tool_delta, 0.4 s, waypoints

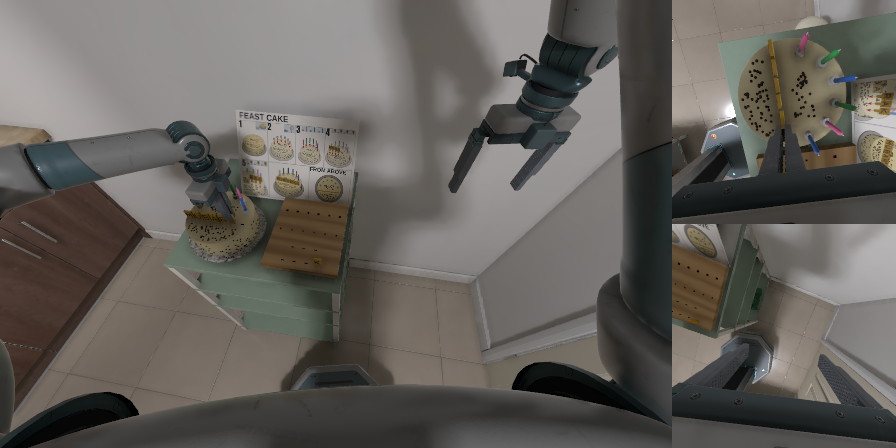R 322 378 381, 0 100 -1, 100 0 6, 128. L -321 587 458, 0 100 0, 16 0 99, 5. Base. Camera 711, 0 81 59, 100 0 0

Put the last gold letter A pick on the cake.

L500500512500500500495 B500500500
